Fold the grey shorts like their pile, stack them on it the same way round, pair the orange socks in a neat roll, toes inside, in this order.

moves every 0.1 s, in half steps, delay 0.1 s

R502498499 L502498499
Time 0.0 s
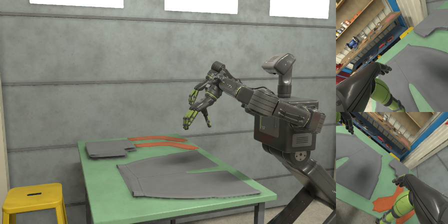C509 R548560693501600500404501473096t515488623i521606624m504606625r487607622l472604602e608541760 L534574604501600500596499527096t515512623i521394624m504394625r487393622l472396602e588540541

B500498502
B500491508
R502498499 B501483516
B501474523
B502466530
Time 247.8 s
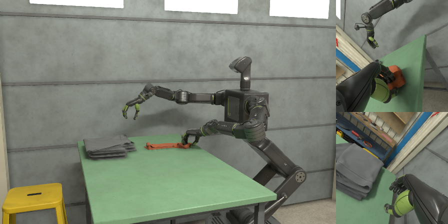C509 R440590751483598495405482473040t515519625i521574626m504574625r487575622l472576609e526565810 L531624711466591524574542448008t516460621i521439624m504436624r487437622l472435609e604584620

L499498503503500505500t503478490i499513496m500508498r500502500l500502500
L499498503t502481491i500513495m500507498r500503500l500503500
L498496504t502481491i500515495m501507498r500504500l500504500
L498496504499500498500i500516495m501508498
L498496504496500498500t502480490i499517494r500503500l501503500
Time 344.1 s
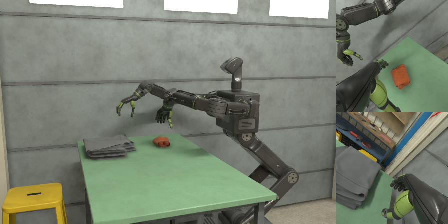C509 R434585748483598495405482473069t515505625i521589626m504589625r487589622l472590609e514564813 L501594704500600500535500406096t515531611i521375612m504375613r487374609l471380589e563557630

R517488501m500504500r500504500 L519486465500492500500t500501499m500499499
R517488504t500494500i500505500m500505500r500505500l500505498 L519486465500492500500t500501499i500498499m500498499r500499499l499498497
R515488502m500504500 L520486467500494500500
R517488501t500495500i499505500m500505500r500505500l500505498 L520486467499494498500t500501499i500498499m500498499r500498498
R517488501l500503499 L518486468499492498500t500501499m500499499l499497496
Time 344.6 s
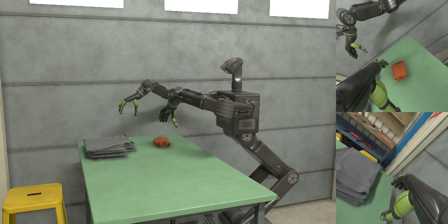C509 R438582748483598495405482473083t515497625i521596626m504596625r487596622l472596607e514564815 L505591695499600500541500409096t515533610i521373610m504373611r487373607l471380589e571557624

R515490502t500496500i500504500m500505500r500505500l500504498 L518486468500492500500t500502498i500499498m500499498e527490483
R515490502 L517488471500494500500l499497496
R514490503t500497499i500503500m500504500r500504500l500504498 L515488472500494500500i500499499m500499499r501499499
R513490502 L517488473500494500500l499497496
R513492502t500496499i500503499m500503500r500504500l499505498 L515488474500494500500t501501499i500499499m500499499r500499499
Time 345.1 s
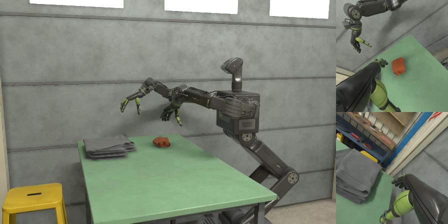C509 R441580749483598495405482473095t515492624i521603625m504602626r487603622l472600605e515563817 L510588686500600500547500412096t515535608i521372608m504371609r488371606l471379588e579556620

R513492502l500502499 L514490477500494500500m500499499r500499499l499497496
R511492503t501497500i500504499m500503500r500503500l500502499 L512490478t500501499i500499499m500499499r500499499l499497496
R509492504 L510492482500496500500
R508494502t500499500 L509494488l499497496
Ll499497496
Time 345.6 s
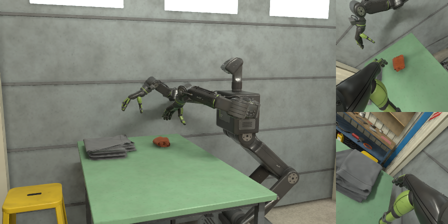C509 R444578749483598495405482473096t515488623i521605624m504606626r487607622l472604602e515563818 L513586680500600500551501414096t515536607i521371607m504370608r488369604l470378587e583556617

Ll499497496
hold
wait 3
L501496502
hold
hold
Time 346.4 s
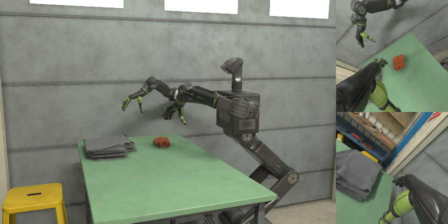C509 R444578749483598495405482473096t515488623i521605624m504606626r487607622l472604602e515562818 L513586680500600500551500414096t515536607i521371607m504370608r488369604l470377586e583556617

hold
hold
hold
hold
hold
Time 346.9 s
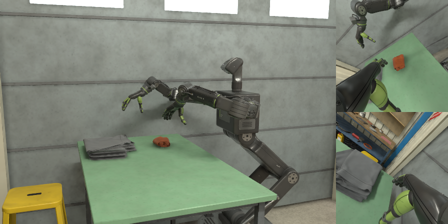C509 R444578749483598495405482473096t515488623i521605624m504606626r487607622l472604602e515563818 L513586680500600500551500414096t515536607i521371607m504370608r488369604l470377586e583556617

hold
hold
hold
hold
hold
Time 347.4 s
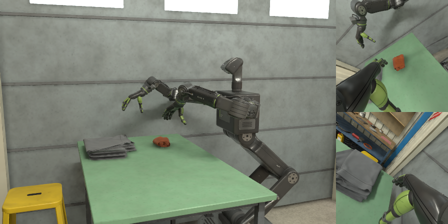C509 R444578749483598495405482473096t515488623i521605624m504606626r487607622l472604602e515563818 L513586680500600500551500414096t515536607i521371607m504370608r488369604l470377586e583556617

done
